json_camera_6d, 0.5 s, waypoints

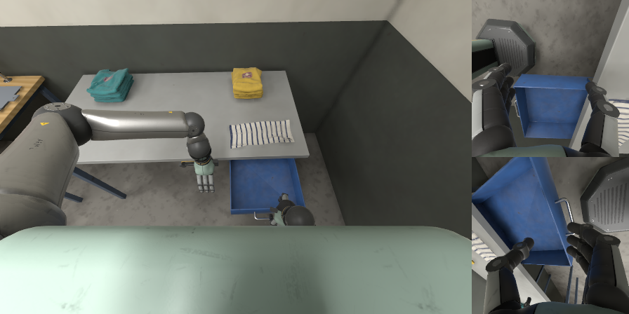R 177 215 704, 0 17 99, -26 95 -16, 55, tips 0 -37 145, 23 35 146, 0 35 147, -23 35 147. L -122 81 760, 0 50 86, 0 -86 50, 122, tips 0 70 145, 23 -69 147, 0 -69 147, -23 -69 147. Base. Head 0 60. Camera 1585, 0 -50 -87
{"right": {"position": [0.177, 0.215, 0.704], "rotation": [0.967, 0.252, -0.045, -0.256, 0.952, -0.165], "gripper": 0.055, "thumb": [0.000, -0.037, 0.145], "index": [0.023, 0.035, 0.146], "middle": [0.000, 0.035, 0.147], "ring": [-0.023, 0.035, 0.147]}, "left": {"position": [-0.122, 0.081, 0.760], "rotation": [-1.000, 0.003, -0.002, -0.003, -0.865, 0.502], "gripper": 0.122, "thumb": [0.000, 0.070, 0.145], "index": [0.023, -0.069, 0.147], "middle": [0.000, -0.069, 0.147], "ring": [-0.023, -0.069, 0.147]}, "base": [0.000, 0.000, 0.000], "head": [0.001, 1.050]}

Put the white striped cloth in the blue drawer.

{"right": {"position": [0.175, 0.212, 0.706], "rotation": [0.967, 0.251, -0.046, -0.255, 0.952, -0.168], "gripper": 0.055, "thumb": [0.000, -0.037, 0.145], "index": [0.023, 0.035, 0.146], "middle": [0.000, 0.035, 0.147], "ring": [-0.023, 0.036, 0.147]}, "left": {"position": [-0.123, 0.078, 0.764], "rotation": [-1.000, 0.004, -0.001, -0.004, -0.862, 0.507], "gripper": 0.122, "thumb": [0.000, 0.071, 0.145], "index": [0.023, -0.069, 0.147], "middle": [0.000, -0.069, 0.147], "ring": [-0.023, -0.069, 0.147]}, "base": [0.102, 0.026, -0.193], "head": [0.002, 1.047]}
